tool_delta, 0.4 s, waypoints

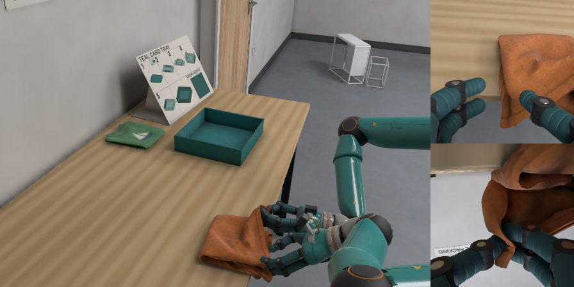R 153 680 852, -98 -4 19, -19 1 -98, 0, tips 0 -4 142, 12 7 145, -12 8 144. L 152 666 681, -76 58 30, 36 0 93, 33, tips 0 26 145, 12 -25 147, -12 -24 147. Base. Camera 1548, 2 48 87, 100 -3 0

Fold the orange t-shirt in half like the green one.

R502500499500500500500t500522485i500481490m500480490 L500500501500500500501t500500500i500501500m500500500
